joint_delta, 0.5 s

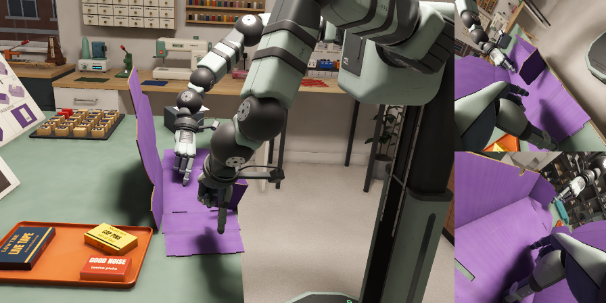R joints 89 9 49 67 10 -24 -111, 535 30 12, 15 4 -99, -9 100 3, 58, tips 12 -11 103, 13 83 105, 5 37 62, -8 34 56. L joints 114 21 -26 92 -54 -20 -89, 457 310 58, 7 5 -100, -22 98 3, 61, tips 13 10 103, 13 -89 104, 5 -37 63, -8 -34 56. Torso joints 799. Base. Camera 472 964 442, -5 -93 -36, -100 3 5

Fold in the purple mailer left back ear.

R486497496487497495496485t504510502i502492502m500500500r500500500 L393568585253526522547501t500499501i500500500m500500500r500500500 B500500500
